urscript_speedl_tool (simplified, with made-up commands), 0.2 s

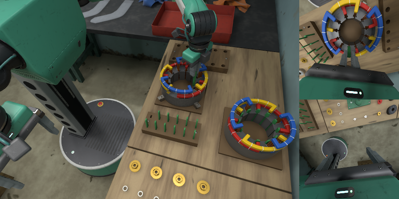R -277 368 137, 0 100 0, -32 0 -95, 110. L 126 553 524, -1 100 0, 74 1 67, 12. Base. Camera 729, -8 81 58, 100 9 0

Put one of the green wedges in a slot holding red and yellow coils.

right: speedl(in_tool([0.000, 0.000, 0.000, 0.00, 0.00, 0.00]), a=5)
right: rq_move(0)
left: speedl(in_tool([-0.013, -0.001, 0.015, 0.00, 0.00, 0.00]), a=5)
left: rq_move(238)
set_base([0.000, 0.000, 0.00])
